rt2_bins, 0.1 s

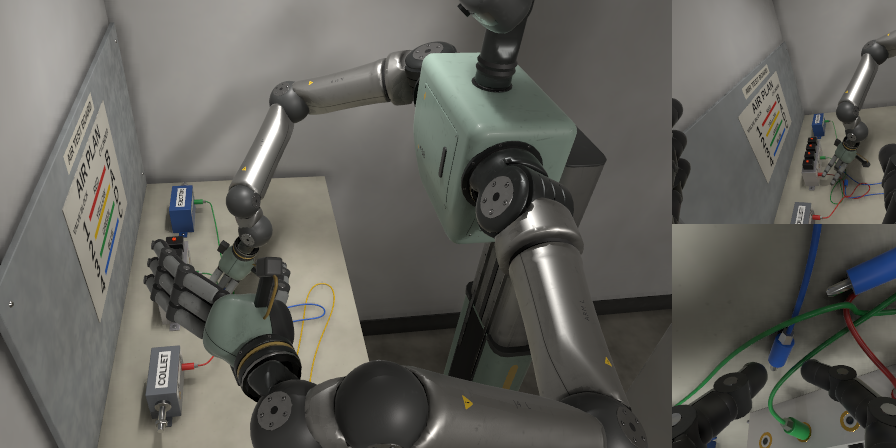R 549 -185 918, 35 -22 -91, 52 85 0, 22, tips 0 -21 145, 23 102 129, 0 19 146, -23 97 134. L 510 359 1484, 28 -96 -10, -91 -23 -34, 126, tips 0 76 145, 23 -74 147, 0 -74 147, -23 -74 147. Base. Camera 472 839 1939, -15 -76 -63, -99 15 5

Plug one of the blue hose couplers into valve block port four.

0 127 127 128 128 128 133 208 128 128 128 128 128 128 128 128 128 128 128 128 128 128 128 128 128 128 0 128 128 128 128 128 128 128 128 128 128 128 128 128 128 128
